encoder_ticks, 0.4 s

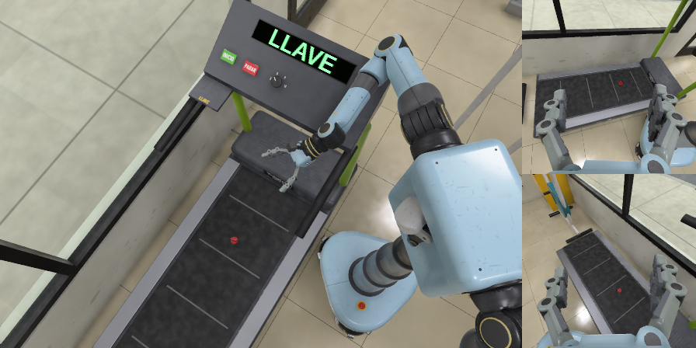R joints -35 65 138 1 -37 -121, 402 -321 987, 85 17 -51, 19 -98 -1, 104. L joints 29 32 59 87 -83 103, 572 338 928, 36 -79 -50, -88 -46 11, 104. Torso joints 653. Camera 479 137 2213, -3 -36 -93, -98 21 -5
1652,2791,3614,2056,1624,675,104,2377,2408,2724,3038,1098,3221,104,653

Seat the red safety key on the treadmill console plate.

1449,2785,3608,1695,1824,897,104,2377,2407,2725,3037,1099,3222,104,653
